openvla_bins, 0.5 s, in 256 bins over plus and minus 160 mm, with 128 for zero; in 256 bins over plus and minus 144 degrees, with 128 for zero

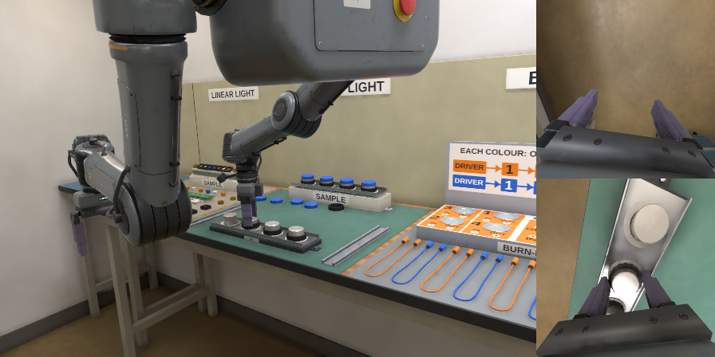R -56 128 1324, 6 98 21, 17 -22 96, 57. L -364 144 945, 6 98 21, -77 18 -61, 94. Base. Camera 450, -6 -98 -21

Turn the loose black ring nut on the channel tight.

128 128 128 128 131 129 194 128 128 128 128 128 128 255 128 128 128
